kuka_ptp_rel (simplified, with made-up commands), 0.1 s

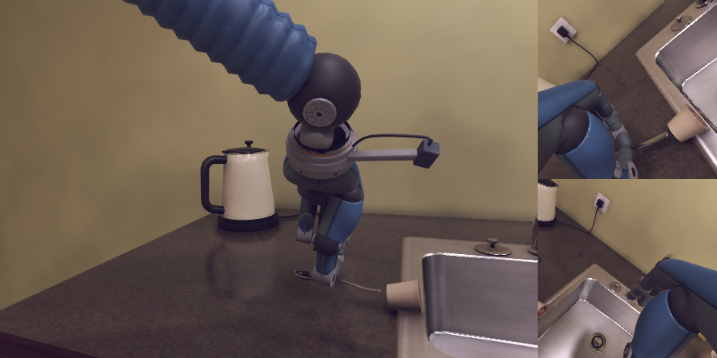R joints 154 58 28 103 -84 -50 35, 693 -484 296, 0 0 -100, 100 0 0, 154, tips 26 -17 196, 37 167 199, 7 168 200, -22 168 194. L joints 110 -16 43 66 -92 -51 83, 783 -144 37, 1 16 -99, -100 4 0, 0, tips 30 -63 176, 34 -83 178, 11 -70 111, -19 -66 99. Torso joints 346. Camera 232 -199 279, 96 25 -14, 25 -97 -4

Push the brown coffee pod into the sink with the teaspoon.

L: PTP_REL {A1 -0.86, A2 -0.21, A3 1.22, A4 -1.03, A5 -0.76, A6 -1.14, A7 -0.41}
L: GRIP(0.3)
